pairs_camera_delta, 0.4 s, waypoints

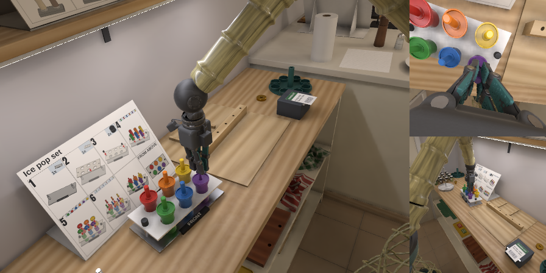R -17 85 930, 8 82 57, 65 -48 59, 8. Base. Camera 1616, -8 -81 -58

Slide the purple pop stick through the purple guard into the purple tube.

position x=+0 y=+8 z=+6 rotation rx=+0.0 ry=-0.1 rz=+0.1 grip=-8 | base forward=+0 left=+0 turn_left=+0.0
